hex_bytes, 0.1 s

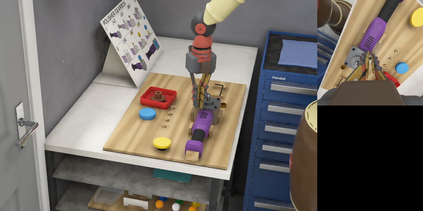R 157 848 1600, 0 100 0, -94 0 -34, 6. Base. Camera 943, 1 48 88, 100 -2 0

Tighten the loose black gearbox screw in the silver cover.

7FF8138007F6805AB5FFF800800800
